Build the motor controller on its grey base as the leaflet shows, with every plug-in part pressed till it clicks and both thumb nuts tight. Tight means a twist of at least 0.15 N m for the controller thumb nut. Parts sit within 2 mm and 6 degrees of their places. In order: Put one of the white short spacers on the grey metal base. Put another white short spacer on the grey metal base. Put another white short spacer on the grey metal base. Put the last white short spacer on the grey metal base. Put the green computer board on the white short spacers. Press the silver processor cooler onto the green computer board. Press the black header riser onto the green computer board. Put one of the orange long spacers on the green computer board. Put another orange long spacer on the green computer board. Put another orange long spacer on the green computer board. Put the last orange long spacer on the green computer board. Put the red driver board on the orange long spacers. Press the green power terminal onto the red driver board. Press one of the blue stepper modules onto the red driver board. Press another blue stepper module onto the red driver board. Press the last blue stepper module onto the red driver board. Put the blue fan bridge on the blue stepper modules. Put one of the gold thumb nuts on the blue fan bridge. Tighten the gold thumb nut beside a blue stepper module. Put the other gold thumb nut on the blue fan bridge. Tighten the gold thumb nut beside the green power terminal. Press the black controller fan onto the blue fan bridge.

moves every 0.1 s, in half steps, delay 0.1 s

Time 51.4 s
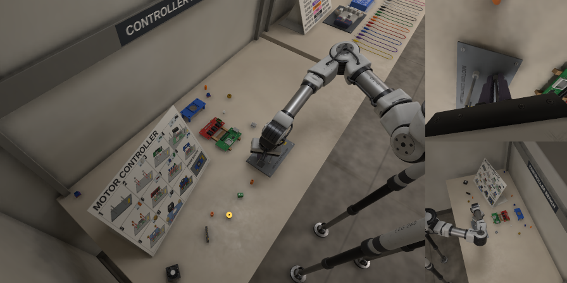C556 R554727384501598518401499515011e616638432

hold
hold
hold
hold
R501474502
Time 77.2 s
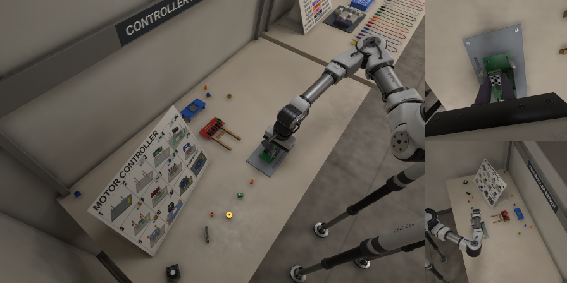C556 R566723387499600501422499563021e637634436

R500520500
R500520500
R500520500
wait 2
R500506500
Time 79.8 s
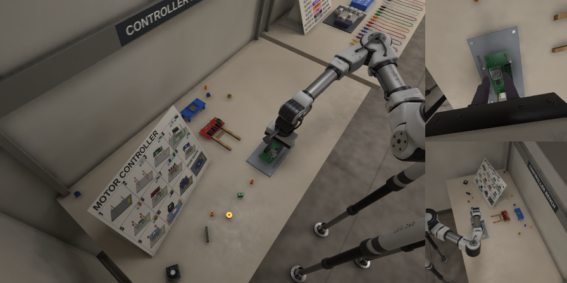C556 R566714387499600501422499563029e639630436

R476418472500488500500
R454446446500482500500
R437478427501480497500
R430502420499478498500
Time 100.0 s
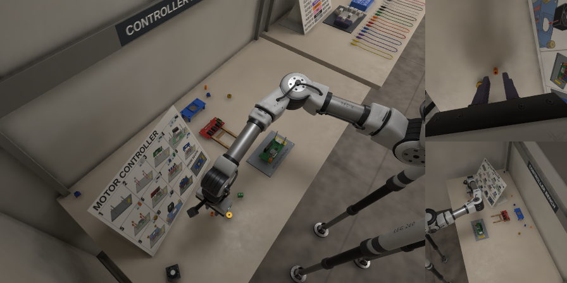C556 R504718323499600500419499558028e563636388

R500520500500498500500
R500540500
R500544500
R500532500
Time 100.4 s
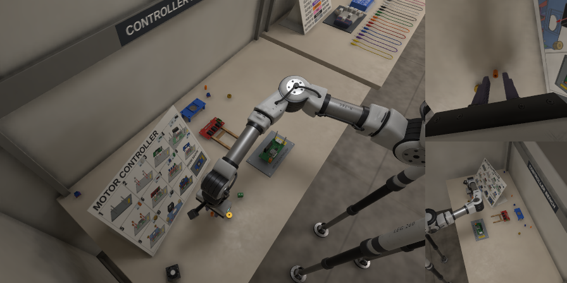C556 R504724323499600500418499558028e563639388

R500516500
R501506502
hold
R500500500500500500472
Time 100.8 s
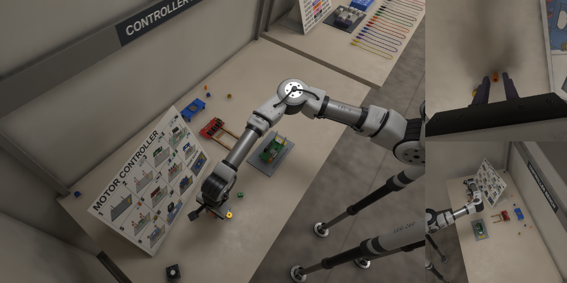C556 R504727323499600500418499558028e563641388

R500500500
hold
hold
hold
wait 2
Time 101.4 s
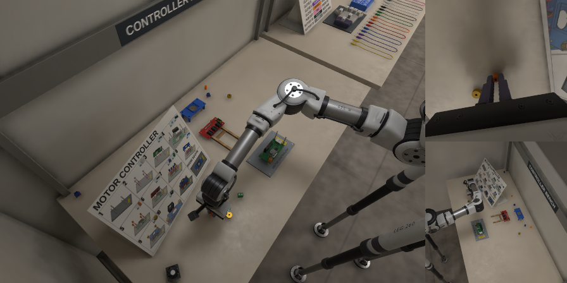C556 R504727323499600500418499558011e563641388

hold
R501474502500498500500
R507450508500492500500
R524438528500480500500
R541440548500470500500
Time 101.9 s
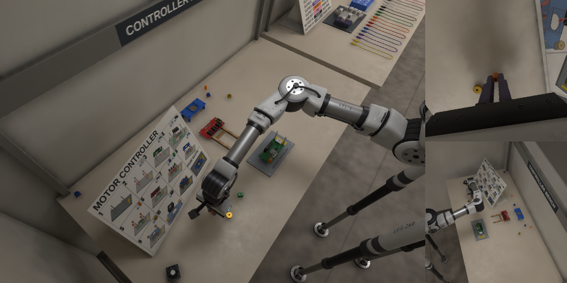C556 R504722324499600500417499555011e564638389

R552454565499464498500
R559468570501464497500
R563476573501464497500
R564480574499462498500
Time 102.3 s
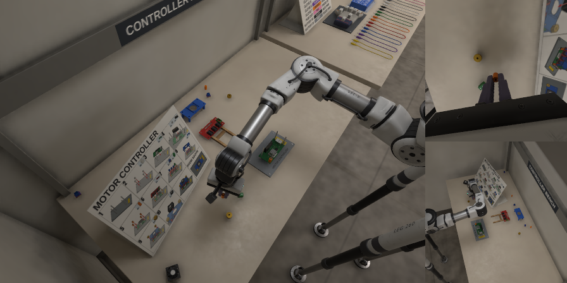C556 R515711337499600500406499533011e574630403

R562482575499462498500
R562482575502464499500e573472558
R562480575502464499500
R564482574500464500500
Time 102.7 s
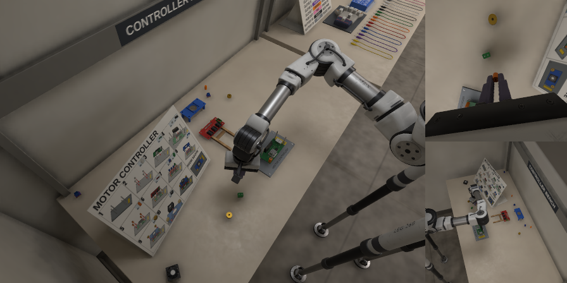C556 R528707353499600500400499506011e590625418

R564484574499464498500
R561480574501464497500
R561480574502464499500
R562482575500464500500
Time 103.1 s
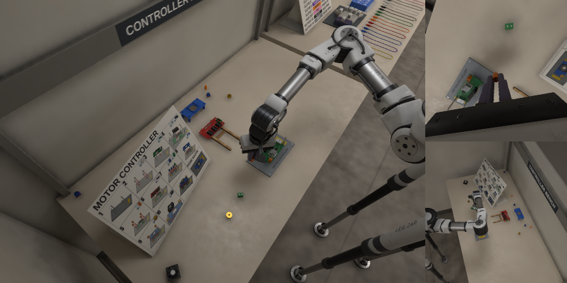C556 R541703370499600500402499478011e609621428

R562480575500464500500
R561480574502464499500
R561482574502464499500
R561484574500464500500
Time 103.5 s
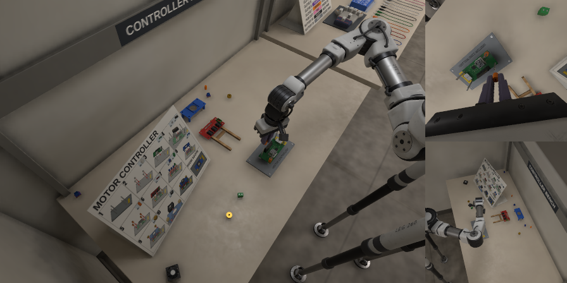C556 R553699385499600500411499455011e631618433

R560496572499464498500
R555512566499464498500
R535530542502468499500
R515538519503474501500
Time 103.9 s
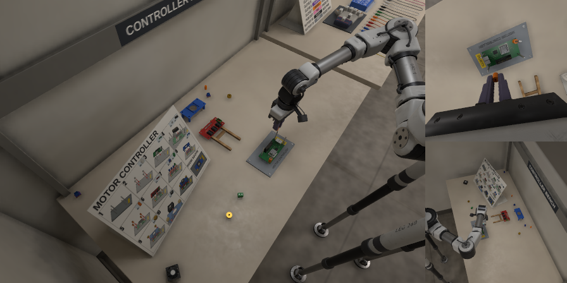C556 R567698403499600500428499430011e651618434

R503526505502486499500
R500510500500496500500
hold
hold
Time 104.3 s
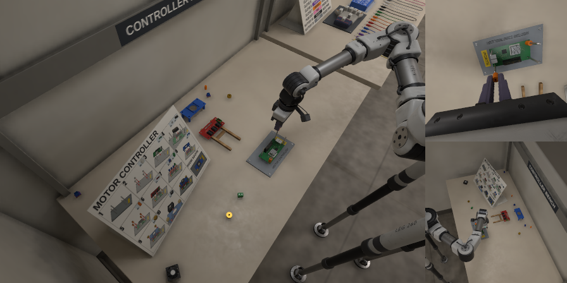C556 R569703405499600500437500422011e653621434

hold
R500506500
R501512502
R501514502
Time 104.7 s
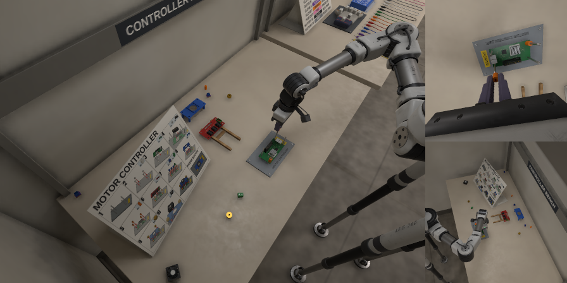C556 R570704405499600500437500422011e653621435

R500512500
R500512500
R500518500
R500534500
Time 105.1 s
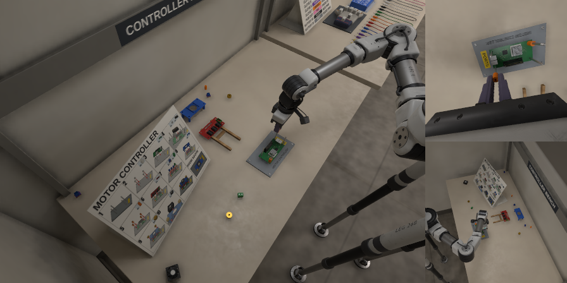C556 R570707405499600500437500422011e653623435

R500548500
R501566497
R499556498
R499538498
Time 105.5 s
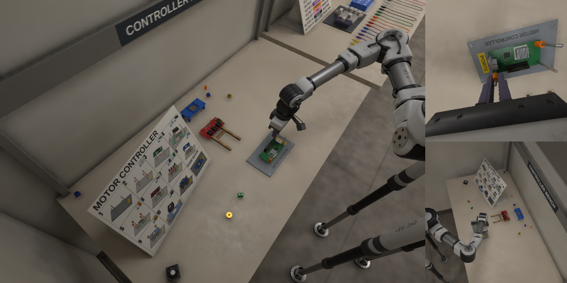C556 R570716405499600500437500422011e651628436

R500522500
R500512500
R500508500
hold
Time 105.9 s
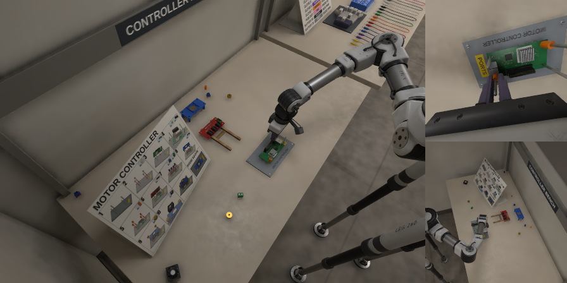C556 R570722405499600500437500422011e650631436

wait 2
R499498498500500500510
R499498498500500500508
hold
R500500500
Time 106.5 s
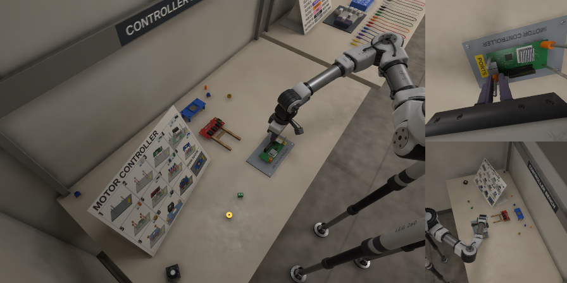C556 R570722405499600501437500422013e650631436

hold
hold
hold
hold
R500480500
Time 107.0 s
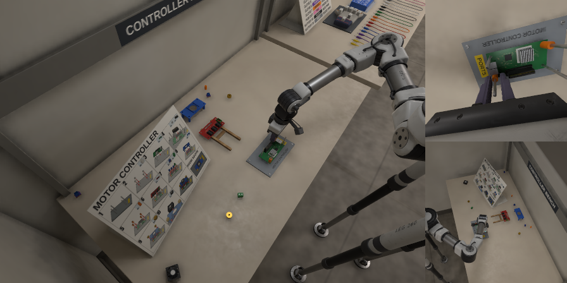C556 R570722405499600500437500422019e650631436

R500454500
R501430502
R501420502e518458492
R500432500e514466492
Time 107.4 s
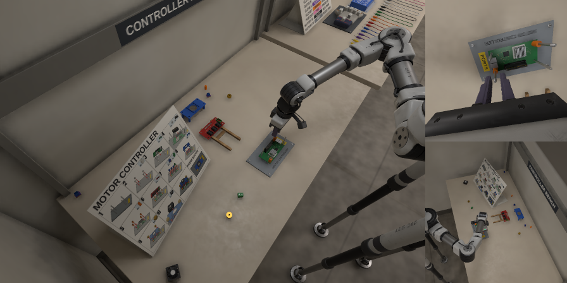C556 R570713405499600501437500422019e651626436

R500452500e506480494
R500476500
R500492500
R500500500
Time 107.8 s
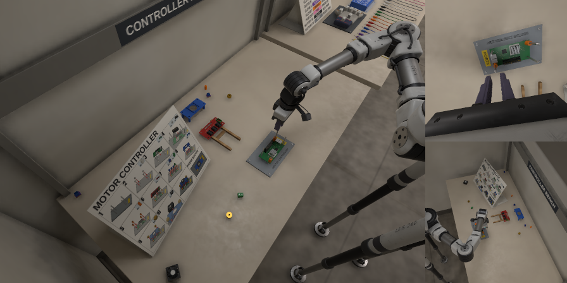C556 R570702405499600500437500422019e654621434

hold
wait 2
B504501500
B514504500
B527508500
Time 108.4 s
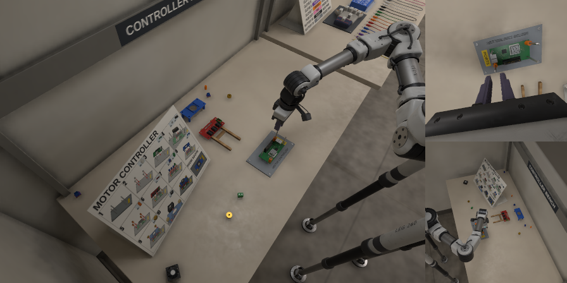C556 R569702405499600500437500422019e653621435

B539512501
B549515501
B555517501
B557517501
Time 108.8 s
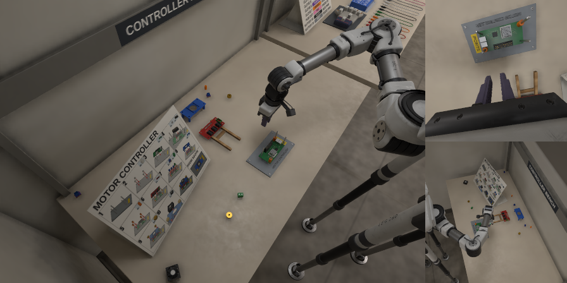C556 R554702411499600500437500422019e638621440

B555517501
B549515500
B539512500
B526508500
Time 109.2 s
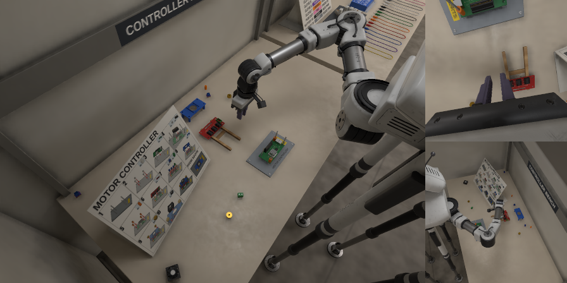C556 R530702420499600500438500422019e614621449

B512504501
hold
hold
hold
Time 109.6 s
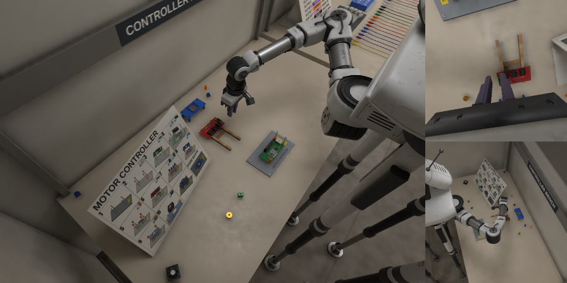C556 R523702422499600500438500422019e607621452

hold
hold
hold
R478502510499514498509
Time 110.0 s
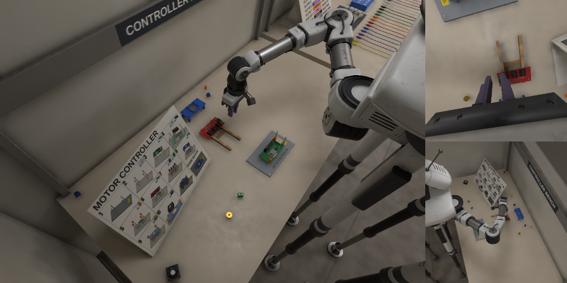C556 R523702422499600500438500422019e607621452

R452504521498528496500
R428506530496534497500
R413506536497534499500
R405506538497534499500
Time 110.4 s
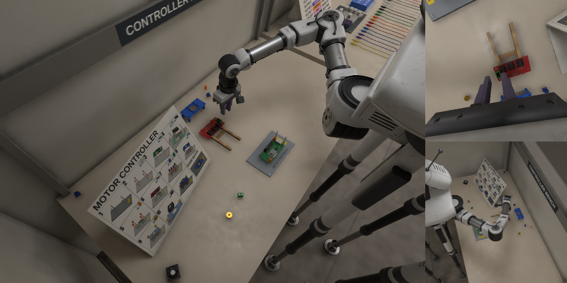C556 R514703426501600499425500434028e599622453

R402508538496534497500
R400508530497534499500
R400508521497534499500
R398508506497534499500
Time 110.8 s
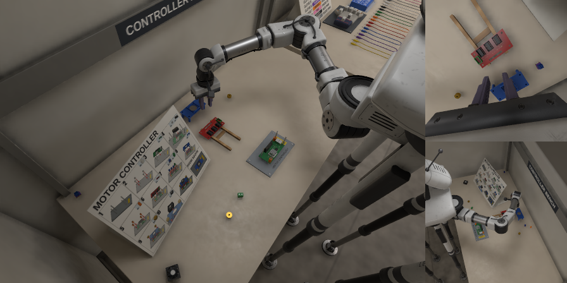C556 R492704433502600496411499455028e580627452

R397508490497534499500
R401508472498534501500
R406508458498534501500
R412506443498534501500
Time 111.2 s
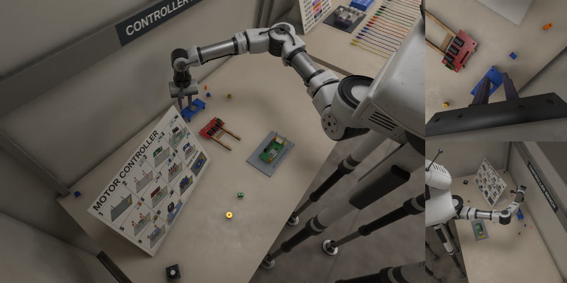C556 R473706432502600493403500476028e559631446

R418508433498534501500
R422508429496534502500
R426510427496534502500
R430522426496534502500
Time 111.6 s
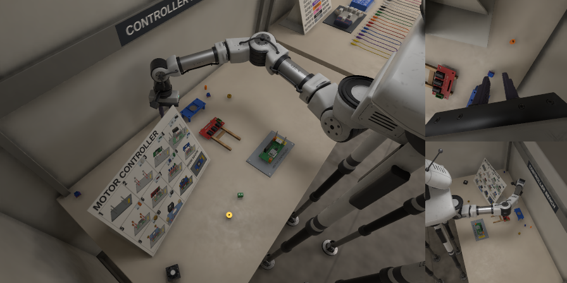C556 R455708419500600490400500502028e543635436

R438536433496534502500
R458544457497530504500
R478542480499524503500
R492524493
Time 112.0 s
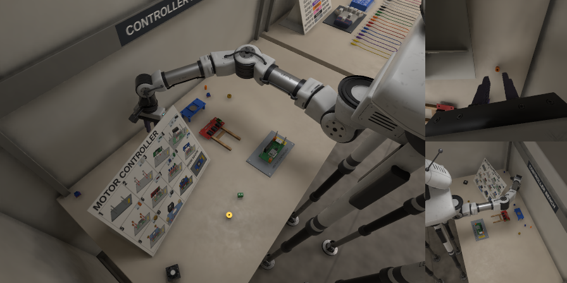C556 R441713404496599488404500528028e531640426

R498508496
hold
hold
R501500502
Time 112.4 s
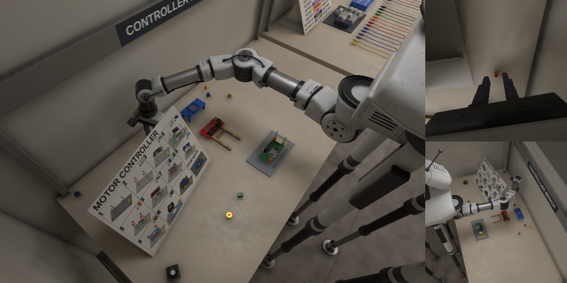C556 R439718402494599488406499535028e531641425

hold
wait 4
R502500499
hold
R500500500500502500500
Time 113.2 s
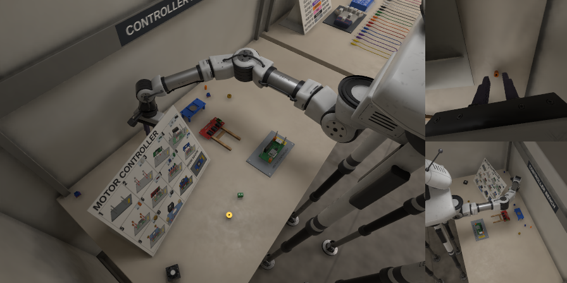C556 R439718402494599488406499535028e531641425

hold
hold
R501520502
R502540504498498501500
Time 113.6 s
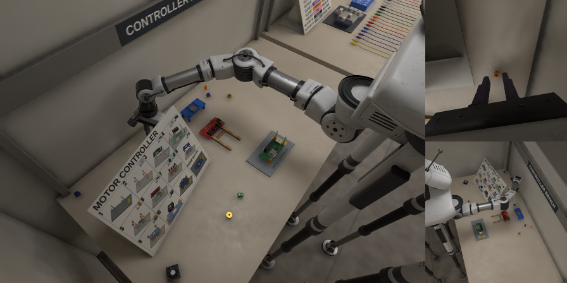C556 R439718402494599488407499536028e531641425

R501544502
R500534500
R500518500
hold
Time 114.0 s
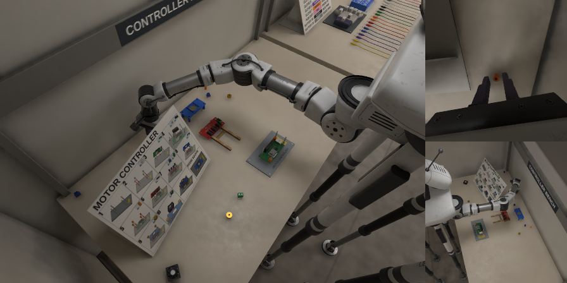C556 R440726403494599487406499535028e531646424

hold
R500500500500500500472
hold
hold
hold
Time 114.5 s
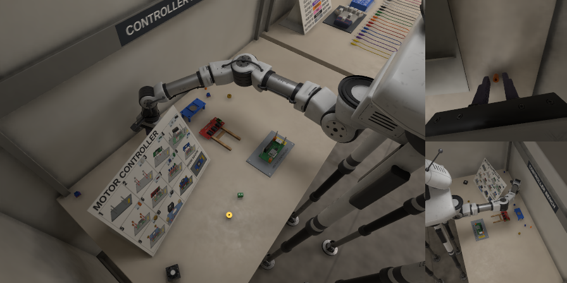C556 R440727403494599487406499535024e531646424

hold
hold
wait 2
R500480500
R500458500
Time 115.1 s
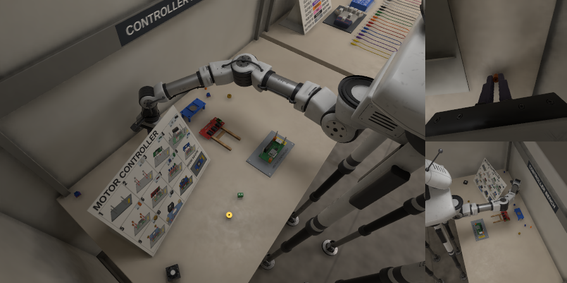C556 R440727403494599487406499535011e531646424

R500436500
R500422500
R500414500
R500418500
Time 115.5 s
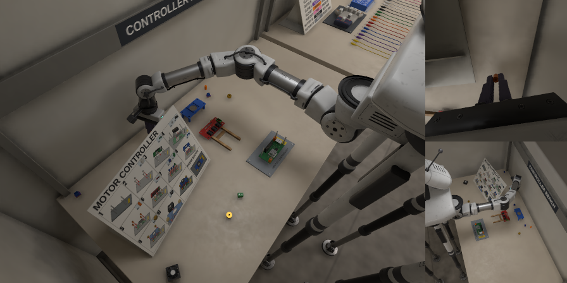C556 R439714403494599488406498535011e532639426

R500436500
R500458500
R500480500
R498494501
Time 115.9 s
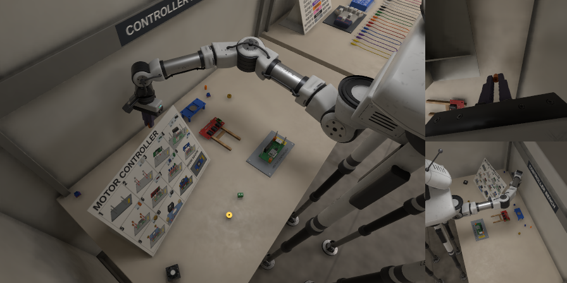C556 R440699403494599487406499535011e533632427

hold
R500500500
hold
B499497500
B499493500
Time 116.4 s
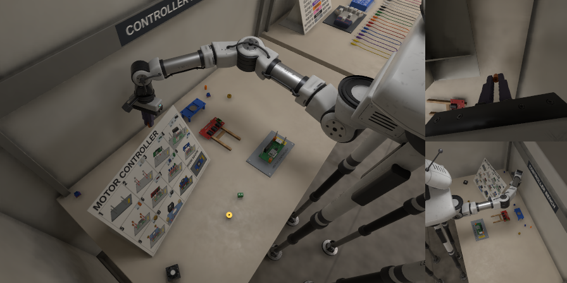C556 R440699403494599487406499535011e533632427

B498488500
B498483499
B497478499
B496474499
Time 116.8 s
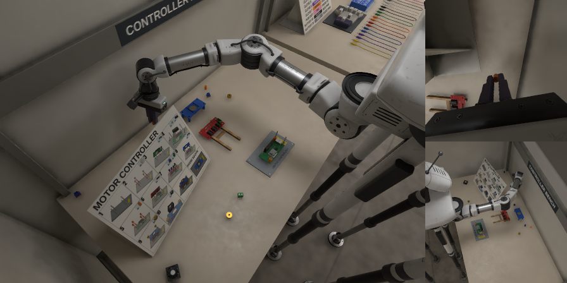C556 R444699407494599487406499535011e536632430

B496470499
B496466499
B495463499
B495461499
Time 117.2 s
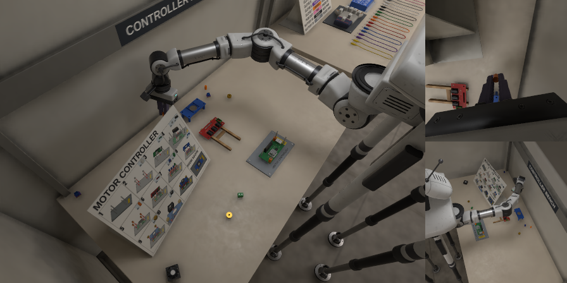C556 R453699416494599487406499535011e546632440

B495460498
B494459498
B494458499
B494457499
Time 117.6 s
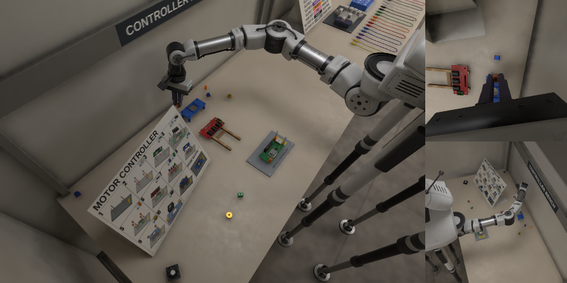C556 R467699431494599487407499536011e559632452

B495458498
B495459498
B495461499
B495463499
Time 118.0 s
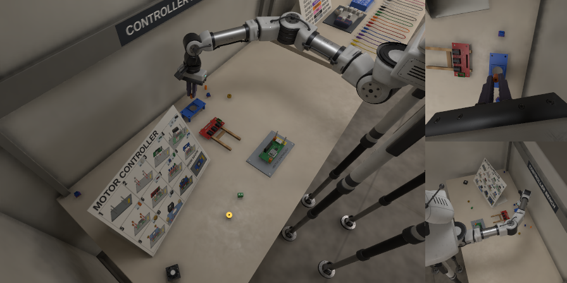C556 R481699445494599487407499536011e573632466

B495466499
B496470499
B497474499
B497478499
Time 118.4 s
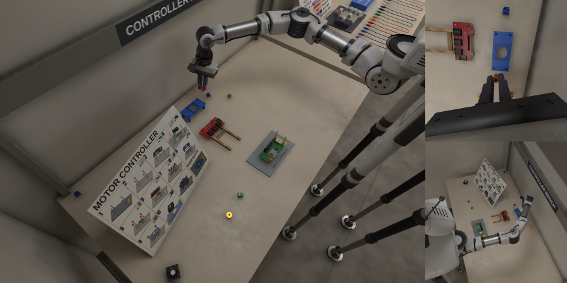C556 R492699455494599487407499537011e584632477

B497482499
B498487500
B499492500
hold
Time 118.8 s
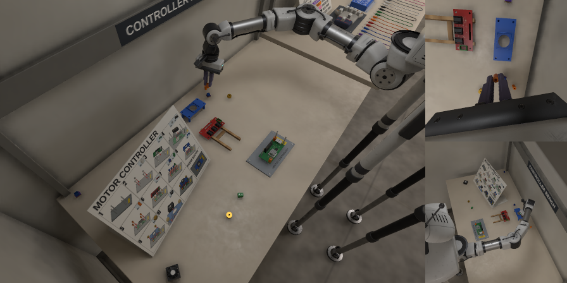C556 R497699460493599487407499537011e590632482

hold
hold
R514498480500498500500
R531496457500496500500
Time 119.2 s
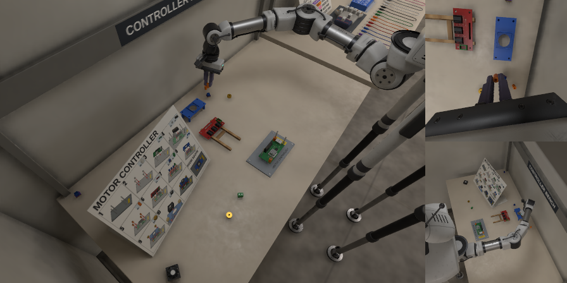C556 R497699461494599487407499537011e591632483

R547494437500494500500
R555494423500494500500
R559494418499494498500
R561494417499494498500
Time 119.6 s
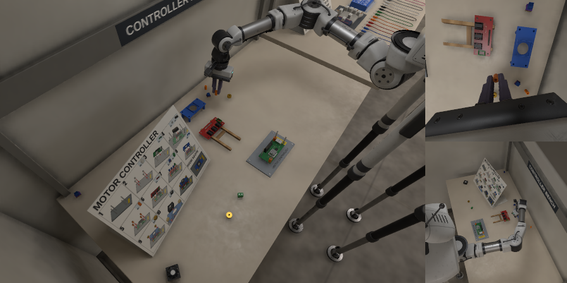C556 R508698446494599488405498533011e596628487

R561494417499494498500
R560496415499494498500
R560496415499494498500
R558494416498492501500
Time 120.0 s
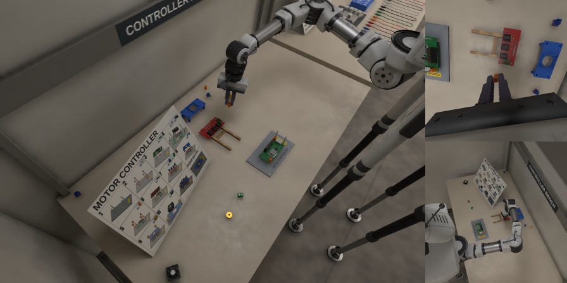C556 R522697428495599487404499528011e598624488

R559494418498494501500
R561494417499494498500
R560494415499494498500
R558494416499494498500
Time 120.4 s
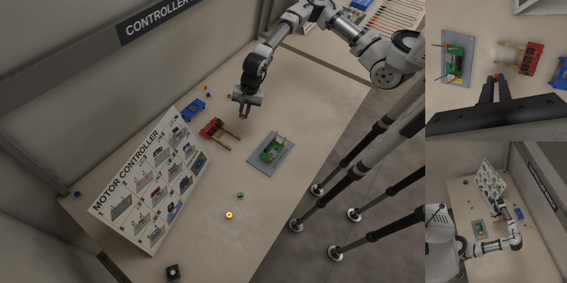C556 R535696410495599487403498524011e597621487

R559494418500494500500
R559496418500494500500
R557510422500494500500
R550524430499494498500
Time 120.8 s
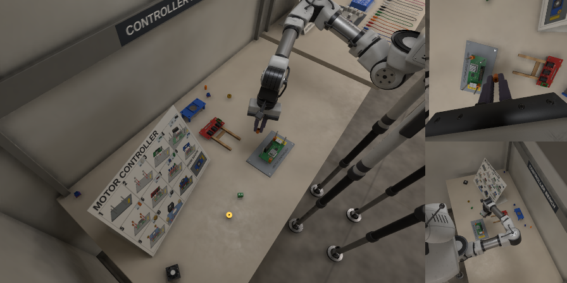C556 R547695394495599487402498520011e592618481

R534536455499494498500
R514540480
R503526494500498500500
R502508499500498500500
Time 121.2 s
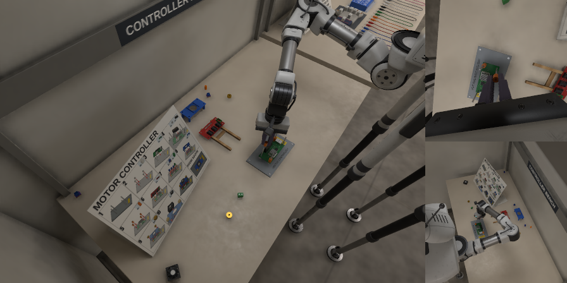C556 R555702384497599486401499516011e586620475

hold
R500500500
hold
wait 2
R499508503
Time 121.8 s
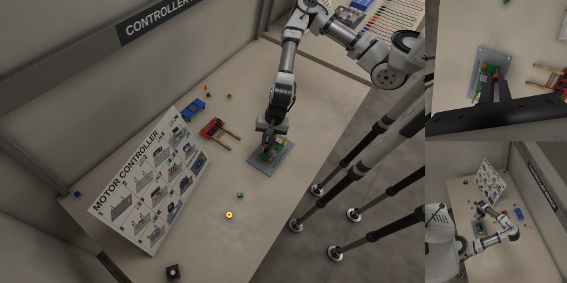C556 R555703384497599486401499515011e586621475

R499516503
R498516501
R498512501
R500510500
